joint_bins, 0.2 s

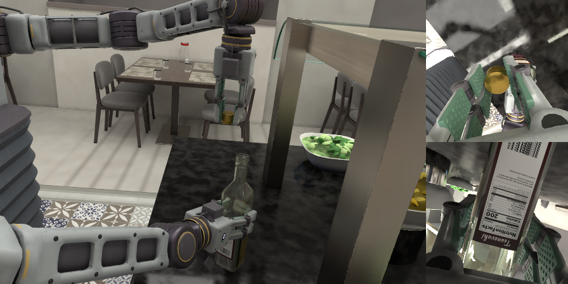R joints 76 39 -107 84 -123 -13 -158, 715 -25 999, 56 79 -25, -81 58 0, 61. L joints 94 17 -77 64 -93 104 122, 682 70 1214, 0 0 -100, 97 -25 0, 29. Torso joints 449. Camera 633 -666 1451, 2 92 -39, 100 1 8

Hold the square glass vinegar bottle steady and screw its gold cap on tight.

128 128 128 128 128 128 128 117 133 99 121 94 130 121 152 45 128
